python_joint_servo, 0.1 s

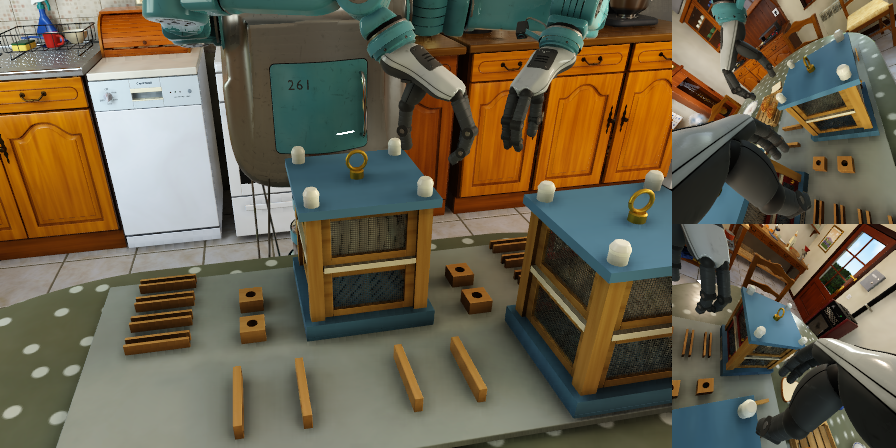R joints 113 4 -98 73 91 -55 28, 555 97 322, 0 0 -100, 71 71 0, 61, tips 15 8 124, 21 84 126, 4 84 125. L joints 79 76 -61 116 99 -66 -13, 447 289 285, 0 0 -100, -63 77 0, 59, tips 15 -10 124, 21 -84 125, 4 -84 125. Torso joints 301. Base. Camera 1233 -149 591, -87 14 -48, 17 98 -3
right.servo_j([1.976, 0.072, -1.709, 1.272, 1.580, -0.957, 0.487])
right.gripper.move(0.061)
right.move_thumb(0.015, 0.008, 0.124)
right.move_index(0.021, 0.084, 0.126)
right.move_middle(0.004, 0.084, 0.125)
left.servo_j([1.386, 1.330, -1.069, 2.026, 1.725, -1.144, -0.222])
left.gripper.move(0.059)
left.move_thumb(0.015, -0.010, 0.124)
left.move_index(0.021, -0.084, 0.125)
left.move_middle(0.004, -0.084, 0.125)
torso.move(0.301)
base.move(0.000, 0.000, 0.000)

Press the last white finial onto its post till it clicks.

right.servo_j([2.018, 0.224, -1.715, 1.440, 1.600, -0.959, 0.487])
right.gripper.move(0.060)
right.move_thumb(0.015, 0.009, 0.124)
left.servo_j([1.384, 1.328, -1.071, 2.024, 1.723, -1.143, -0.222])
left.gripper.move(0.060)
left.move_thumb(0.016, -0.009, 0.125)
